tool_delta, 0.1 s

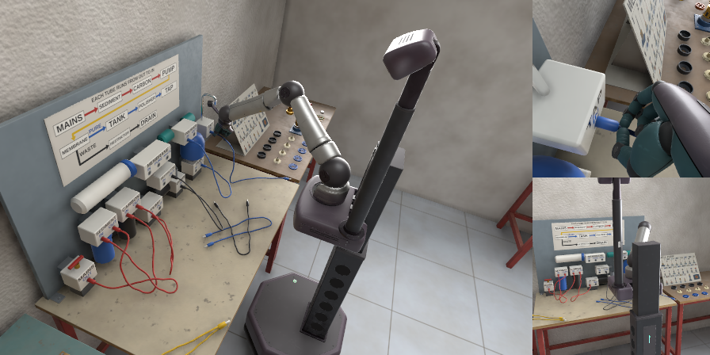R -127 952 1505, -46 89 6, 44 17 88, 0, tips 17 43 105, 19 57 107, 7 45 63, -10 43 56, -22 41 51. Base. Camera 1161, 9 62 78, 99 -14 0

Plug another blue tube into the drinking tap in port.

R500499498500500500501t502510491i503484490m500499505r500499504l501498502
